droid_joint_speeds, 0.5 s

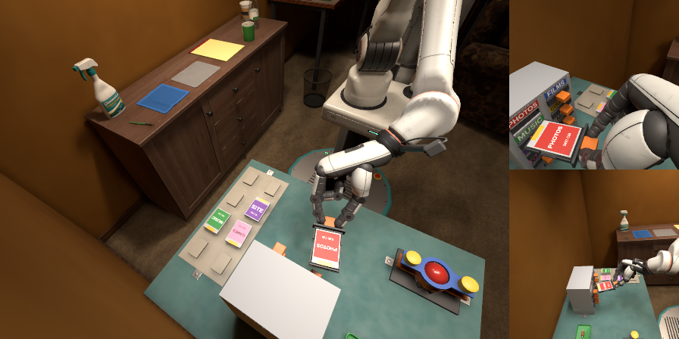R joints -29 12 120 123 -53 -2, 648 149 201, 55 20 -81, 34 -94 0, 7, tips 22 47 177, 22 86 178, 9 64 89, -15 61 80, -31 59 72. Torso joints 522. Base. Camera 939 200 719, -46 -43 -78, -61 79 -7

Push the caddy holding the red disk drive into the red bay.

[0.00, 0.02, -0.05, 0.02, -0.01, -0.03, 1.00, 0.000, 0.000, 0.000, 0.000, 0.000, 0.000, 0.000, 0.000, 0.000, 0.000, 0.000, 0.000, 0.000, 0.000, 0.000, 0.000, 0.000, 0.000, 0.000]
